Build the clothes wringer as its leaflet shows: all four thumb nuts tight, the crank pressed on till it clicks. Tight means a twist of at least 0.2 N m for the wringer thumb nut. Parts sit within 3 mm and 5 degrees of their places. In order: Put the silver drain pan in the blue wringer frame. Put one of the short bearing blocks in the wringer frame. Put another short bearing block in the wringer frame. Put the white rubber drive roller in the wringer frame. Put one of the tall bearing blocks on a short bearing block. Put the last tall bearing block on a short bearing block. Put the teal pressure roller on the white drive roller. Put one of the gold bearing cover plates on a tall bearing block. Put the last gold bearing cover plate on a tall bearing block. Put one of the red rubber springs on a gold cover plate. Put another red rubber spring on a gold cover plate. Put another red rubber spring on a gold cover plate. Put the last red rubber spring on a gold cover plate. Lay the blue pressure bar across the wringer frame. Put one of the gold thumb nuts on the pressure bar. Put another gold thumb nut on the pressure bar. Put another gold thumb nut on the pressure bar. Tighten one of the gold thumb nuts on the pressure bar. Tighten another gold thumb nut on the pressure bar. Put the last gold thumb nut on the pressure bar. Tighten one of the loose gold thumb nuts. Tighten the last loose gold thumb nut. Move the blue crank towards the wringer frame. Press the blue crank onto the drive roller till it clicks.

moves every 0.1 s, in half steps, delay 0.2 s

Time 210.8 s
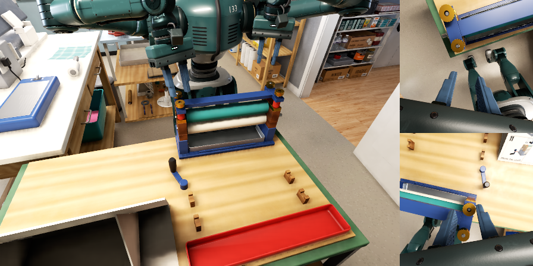C541 R487575380520596481430500429034e405535414 L553572419500600500401500515033e621532447

R501484504503408508500 L503504484500406500500e498484505
R501488504500408506500 L503504484500406500500e498484505
R499494504500408506500 L503504484500406500500e495484504
R497498503500408506500 L504504486500406500500e495484504
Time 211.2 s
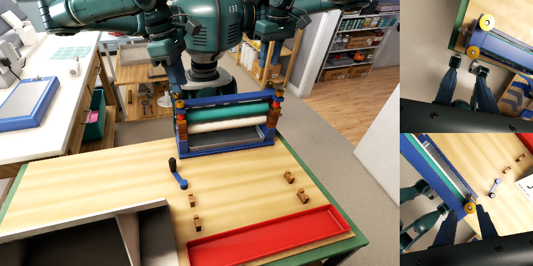C541 R487571381522598498489500401034e407536412 L554573416500600500415500448033e621529448

R496504501498410507500 L504504486500408500500e495484504
R498508501496410506500 L503502484500406500500e495484504
R498510501494410506500 L503504484500408500500e495484504
R497512499494408506500 L503504484500406500500e493484504
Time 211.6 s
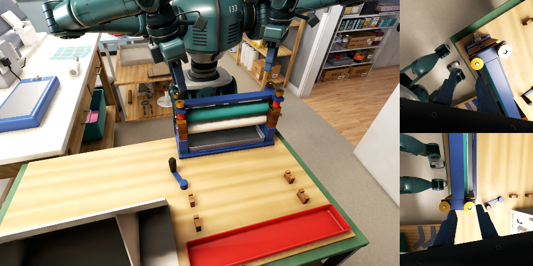C541 R487572381514599509553500415034e412537408 L555573413500600500467500406033e620525449

R497512499493408504500 L504502486500406500500e493484504
R497512499492410503500 L504502486500408500500e492484503
R497510497492410503500 L503504484500408500500e492484503
R497510497492410501500 L503504484500406500500e492484503
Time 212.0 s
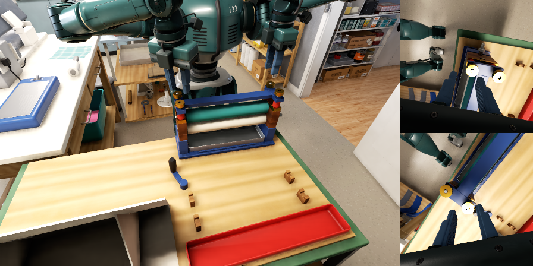C541 R486574381504599510595500467034e416538405 L555574409500600500535500406033e618522450

R497512497494410500500 L504504486500406500500e491484503
R499510496493408498500 L503502484500406500500e491482503
R501510497492408496500 L503504484500408500500e490484501
R501510496492410496500 L503504484500408500500e490482501
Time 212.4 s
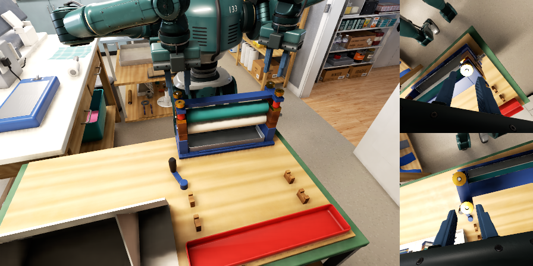C541 R486577381498600505594500534034e418540404 L556575406500600500587500450033e616518451

R501510496494418496500 L504504486500406500500e488482502
R501508497497434497500 L504502486500406500500e488482502
R500506500497456497500 L504502486500406500500e486484503
R500502500499480498500 L503504484500408500500e485482501
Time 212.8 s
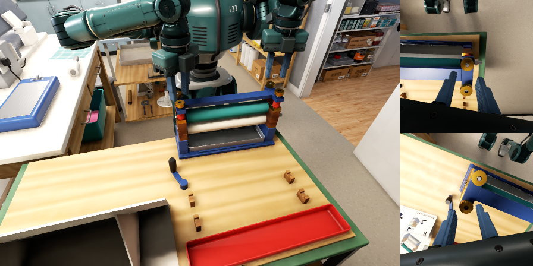C541 R486579380499600500559500580034e417543404 L557576403500600500599500517033e614515451

L503504484499408498500e485482501
R500500500500500500500 L503502484500408500500e484480501
L504504486500408500500e484482503
L504504486500406500500e482482502
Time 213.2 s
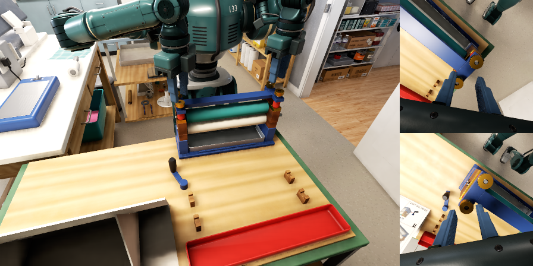C541 R486579380500600500552500586034e416543404 L557576400500600500566500575033e611511451

L503502484500406500500e480480503
L503502484498406501500
L503504484499408498500
L503504484499408498500
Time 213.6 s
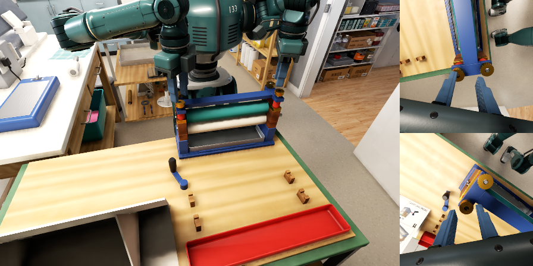C541 R486579380500600500552500585034e416543404 L558577396499600500502500600033e607507452

L504504486500416500500e477480501
L502502489498428501500
L502500493500454500500
L501500497500478500500
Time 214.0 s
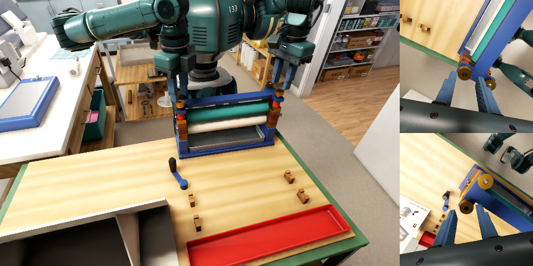C541 R486579380500600500552500585034e416543404 L558578393500600500444500583033e602503452

hold
hold
R500514500 L500516500
R500528500 L500530500
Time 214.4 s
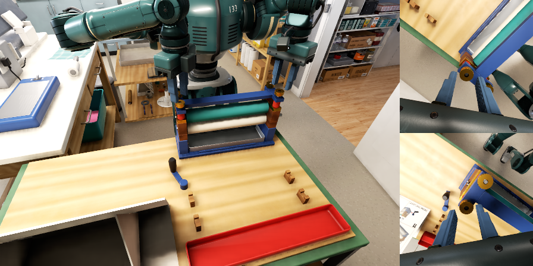C541 R486579380500600500552500585034e416543404 L559578393500600500436500577033e601503452

R500532500 L500532500
R500526500 L500524500
R501514502 L500514500
hold
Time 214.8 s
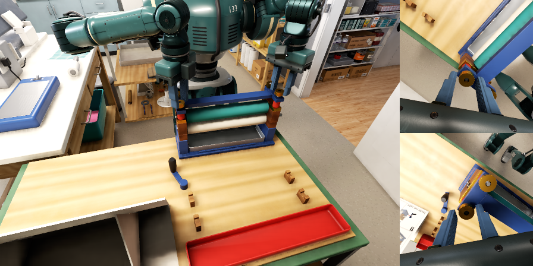C541 R486585380500600500552500585034e415546404 L559584393500600500436500577033e601504450

hold
hold
R499500498500526500479 L500500500500528500478
R499500498500556500500 L500500500500558500500e511512496
R500500500500584500500e499490503 L500500500500586500500
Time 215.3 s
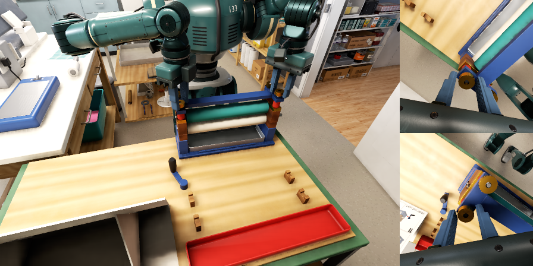C541 R486585380500600500554500584034e415546404 L559584393500600500438500578033e602505449

R500500500500606500500 L500500500500608500500
R500500500503614501500 L500500500500618500500e524530490
R500500500502618499500 L498500501500620500500
R500500500500616500500 L497500499500618500500e518528492
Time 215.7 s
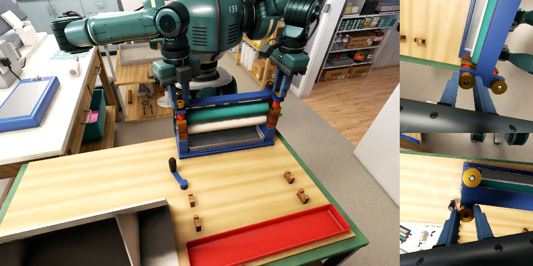C541 R486585380500600500594500533025e415544404 L559584393500600500501500600024e607511448

R500500500500616500500 L497500499500620500500
R501500502500618500500e499486503 L497500499500620500500e514526493
R503500501500618500500 L497500499501620502500
R503500501500618500500 L497500499501620502500e510524492
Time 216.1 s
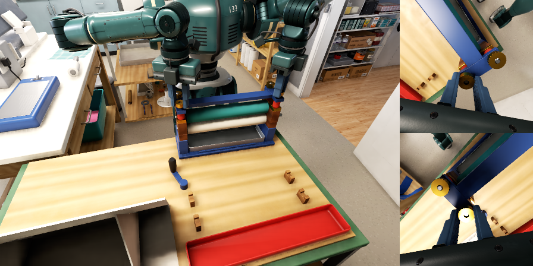C541 R486585380500600500587500451025e415542405 L559584393500600499578500563024e610517446

R503500501502616499500 L497500499500620500500
R503500501502616499500 L497500499500618500500
R502500499502618499500e501486502 L496500499500620500500e508522493
R502500499502618499500 L496500499500620500500
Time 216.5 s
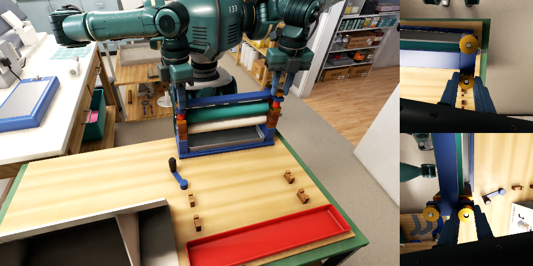C541 R486585380500600500519500402025e414541405 L559585393500600500598500480024e613522445

R502500499502616499500 L496500499500620500500e504518494
R502500499502618499500 L496500499500620500500
R502500499502618499500 L496500499500620500500e504518494
R502500499502616499500 L496500499501620502500
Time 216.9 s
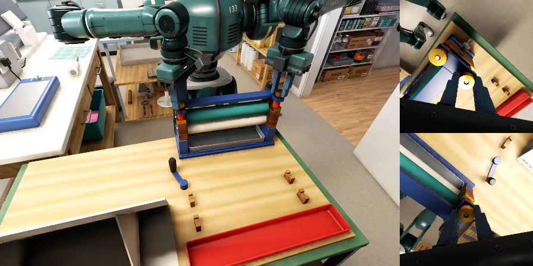C541 R486585380500600500437500422025e414539406 L559585393500600500547500412024e614527443

R502500499502616499500e501486504 L496500499501620502500e504516494
R502500499500618500500 L496500499500620500500
R502500499500618500500 L496500499500620500500
R502500499502618499500 L496500499501620502500e500516494
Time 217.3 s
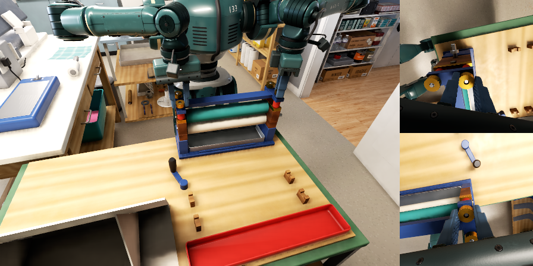C541 R486585380500600500400500497025e414536407 L559585393500600500462500407024e615531442

R502500499502616499500 L496498499501618502500
R502500499500616500500e501484504 L496498499500620500500e501512496
R502500499500616500500 L495498498500620500500
R502500499502616499500 L495498498500620500500e498512494
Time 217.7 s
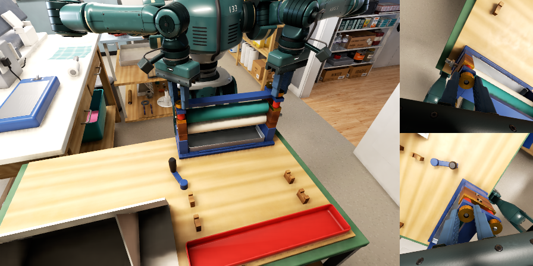C541 R486586380500600500433500574025e415534407 L559585393500600500405500470024e616534441

R502500499502610499500 L495498498501614502500
R502500499502570499500 L495498498501570502500
L495498498498526501500
hold
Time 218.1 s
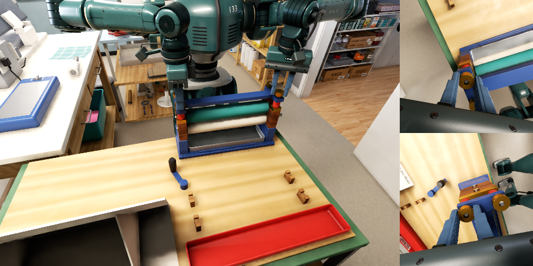C541 R486586380500600499506501600025e415532408 L559585393500600500413500550024e616537441

hold
R502500499500472500514e502498499 L495498498501474502514
R502500499500442500508 L495498498501444502509
R500500500500412500500 L498500501500414500500e497484503
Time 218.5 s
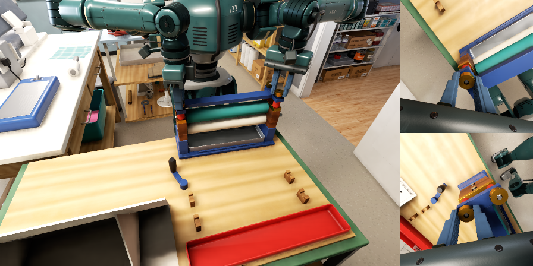C541 R486586380500600499510501600025e415532408 L559585393500600500415500552025e616537441

R501500502500394500500 L500502500500396500500
R499500503500384500500e497510499 L500500500498388501500e499482504
R500500500500382500500 L500500500500386500500
R499502498500382500500 L500500500500384500500
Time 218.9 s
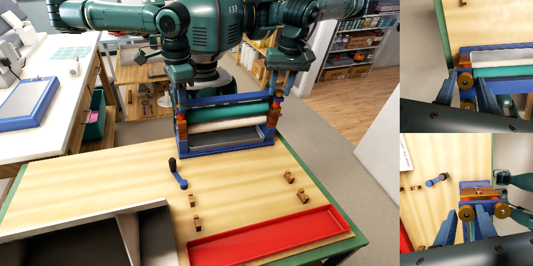C541 R486585380500600499445500583033e415534407 L559585393500600500401500489033e616534441

R499500498499382498500 L501502502500384500500e498482505
R500500500499380498500 L501500502500384500500
R501500502497380499500e501508497 L500498500500384500500
R500502500498380501500 L500500500500386500500e495482504
